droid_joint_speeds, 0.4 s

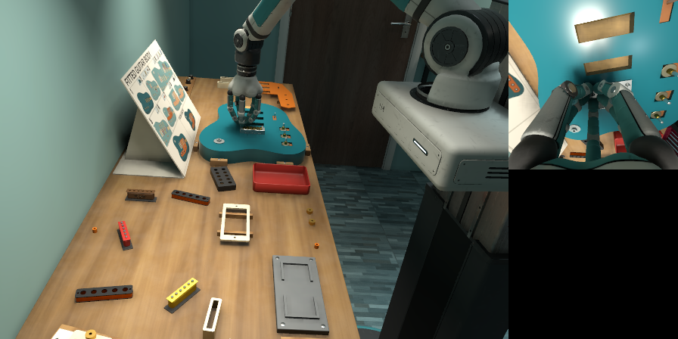R joints 56 58 80 0 41 -167, 405 -514 69, 0 0 -100, -36 93 0, 13, tips 0 -14 148, 13 -4 148, 8 12 148, -8 12 148, -14 -4 149. Torso joints 831. Base. Camera 527 747 600, -12 -87 -49, -99 9 7

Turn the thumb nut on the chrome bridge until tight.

[0.00, 0.00, 0.01, 0.01, -0.03, 0.51, 1.00, 0.000, 0.013, -0.008, -0.007, 0.004, -0.011, -0.002, -0.008, -0.008, 0.004, -0.009, -0.010, 0.010, 0.001, -0.012, 0.000, 0.000, 0.000, 0.000]
